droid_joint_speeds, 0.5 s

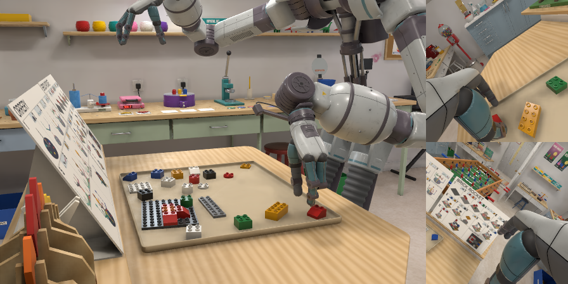R joints 66 57 -34 120 55 -94 43, 650 -301 428, 0 0 -100, 100 0 0, 119, tips 21 -14 152, 30 130 154, 6 130 155. L joints 10 33 -9 121 -6 -113 91, 485 418 62, 2 0 -100, -16 -99 -1, 24, tips 22 -27 153, 22 -89 155, 9 -54 93. Torso joints 544. Camera 1064 1140 390, -42 -88 -22, -90 43 -1

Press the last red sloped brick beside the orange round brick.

[0.00, 0.00, 0.00, 0.00, 0.00, 0.00, 0.00, 0.00, 0.000, 0.000, 0.000, 0.000, 0.000, 0.000, 0.000, 0.000, 0.000, -0.03, -0.48, 0.34, -0.02, -0.49, -0.03, -0.36, 0.80, 0.000, 0.000, 0.000, 0.000, 0.000, 0.000, 0.000, 0.000, 0.000, 0.000]
